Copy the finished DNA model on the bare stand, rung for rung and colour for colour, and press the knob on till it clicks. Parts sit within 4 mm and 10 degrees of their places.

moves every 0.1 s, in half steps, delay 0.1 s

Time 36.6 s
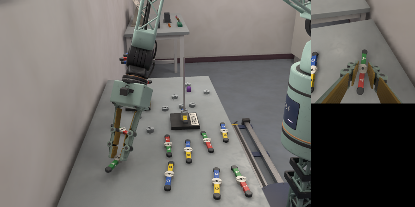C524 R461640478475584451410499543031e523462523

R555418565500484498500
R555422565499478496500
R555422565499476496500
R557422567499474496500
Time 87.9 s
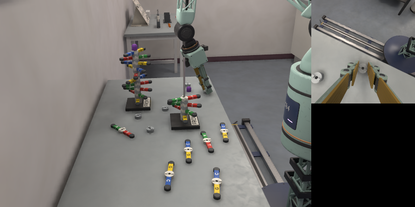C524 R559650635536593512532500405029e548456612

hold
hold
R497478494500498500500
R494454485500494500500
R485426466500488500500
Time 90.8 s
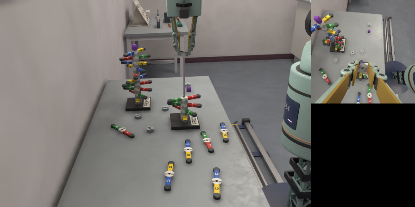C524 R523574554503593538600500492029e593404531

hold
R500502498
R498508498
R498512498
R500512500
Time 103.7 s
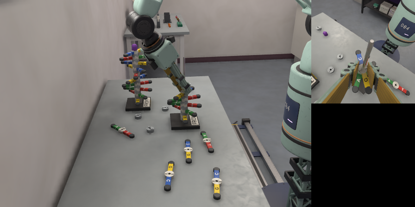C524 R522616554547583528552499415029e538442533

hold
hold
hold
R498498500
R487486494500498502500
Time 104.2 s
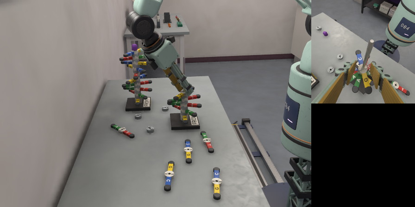C524 R522616554547583528552499415050e538442533

R472468486500494502500
R457460483500486500500
R448464491500476500500
R450480503500468500500
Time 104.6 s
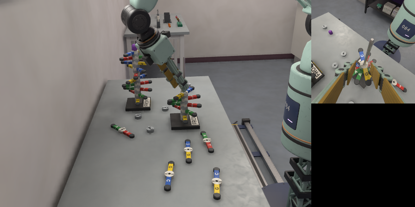C524 R515610551545584531558500418050e541439531

R458496516502464500500
R464518533502464500500
R470532548502464500500
R480544565500462502500
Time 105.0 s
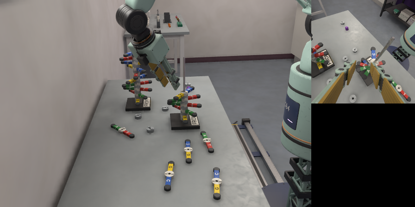C524 R507610556537584541575499434050e540440528

R486556575500462502500
R490564580500462502500
R491568582501464504500
R496570577501462504500
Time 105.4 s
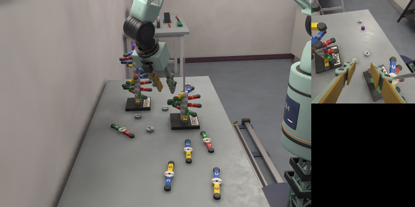C524 R504622571526584548590498456050e536445532

R497570571501462504500
R498566559503464504500
R498558547502470502500
R500544528500478502500
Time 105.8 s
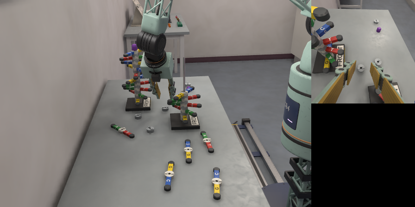C524 R503636585513584553598499479050e529452539

R500528514500488502500
R501512506
hold
hold
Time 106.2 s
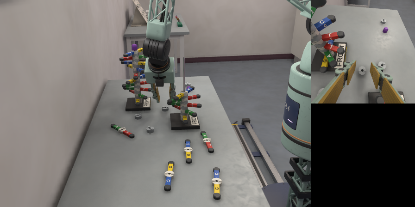C524 R503641588508584554599499486050e526456542

hold
R500524500
R502544500
R502550500
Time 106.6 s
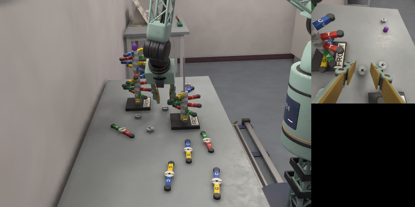C524 R503644588508584554599500486050e525457542

R502534500500498502500
R500518498
hold
hold
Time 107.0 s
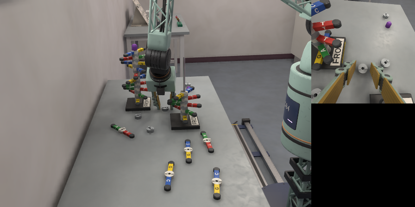C524 R503650588507584554599500487050e521464541

hold
R500500502500500500470
hold
hold
hold
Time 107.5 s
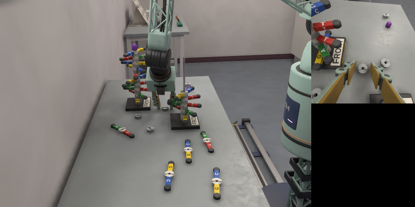C524 R503650588507584554599500487044e521464542

hold
hold
hold
hold
R503476494500502500500
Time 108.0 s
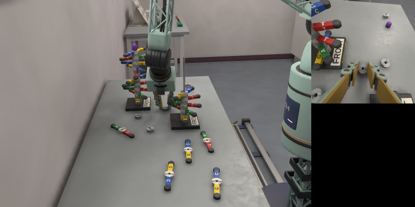C524 R503650588507584554599500487029e521464542

R506448487
R511416478500504500500
R513402476500506498500
R515392474
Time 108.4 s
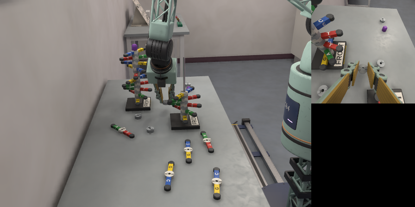C524 R504638585507584554599501486029e527455540

R513390476500506498500
R511390478500506498500
R511388478499508496500
R513388476
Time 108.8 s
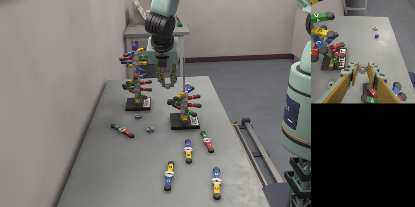C524 R507615580508584553598501483029e543437537

R515390474502506498500
R518392469
R523396463502506498500
R530402452
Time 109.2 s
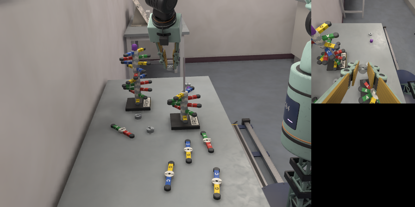C524 R510593574510584553598501480029e561422534

R534412439501504496500
R541428428501504496500
R542446424
R536470439499504496500
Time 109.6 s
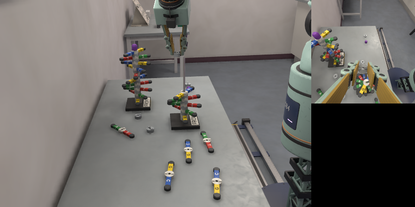C524 R518576561511584553598501478029e578412528

R525490458
R511504478
R505506491
R502506498
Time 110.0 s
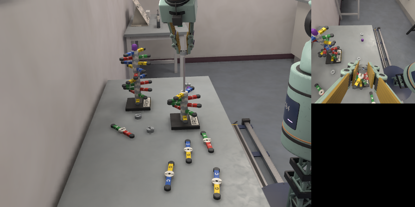C524 R522573554513584553597500477029e583409524

hold
hold
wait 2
R500504500
R500510500
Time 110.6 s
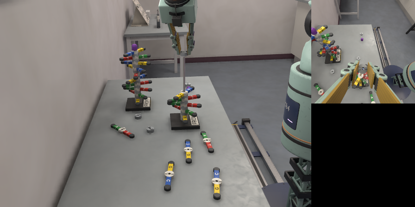C524 R522574553513584553597500477029e582410524

R500512500
R500512500
R500512500
R500514500
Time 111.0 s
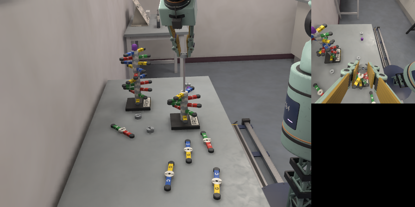C524 R522576553513584553597500477029e580411523

hold
R500504500
hold
hold
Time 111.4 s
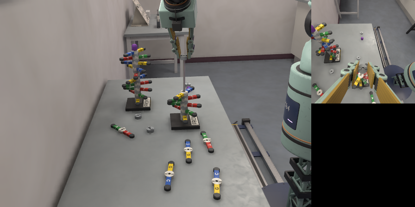C524 R522578554513584553597500477029e579411523

R500504500
R500528500
R500556500
R498586500
R500600498500500502500
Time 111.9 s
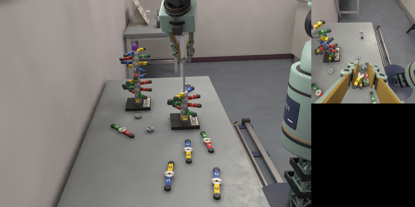C524 R522584554513584553597500476029e575414522

R500600500
R500588500498500502500
R500572500
R500558500
